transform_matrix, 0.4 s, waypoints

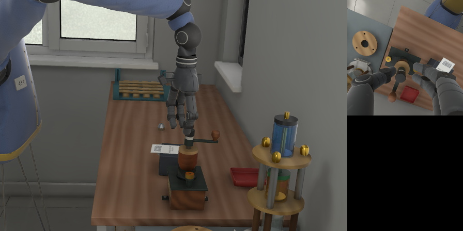R 709 -285 243, 0 0 -100, -42 91 0, 40, tips 0 -33 178, 15 29 178, -15 29 178. Base. Camera 702 -1703 737, -1 95 -31, 100 3 6
matrix: -0.907 -0.420 -0.001 0.709 -0.420 0.907 0.001 -0.285 0.000 0.002 -1.000 0.243; gripper: 0.040; thumb: 0.000 -0.033 0.178; index: 0.015 0.029 0.178; middle: -0.015 0.029 0.178
base: 0.000 0.000 0.000

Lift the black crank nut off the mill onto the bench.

matrix: -0.907 -0.420 -0.002 0.719 -0.420 0.907 -0.002 -0.286 0.002 -0.002 -1.000 0.244; gripper: 0.039; thumb: 0.000 -0.031 0.177
base: 0.000 0.000 -0.001
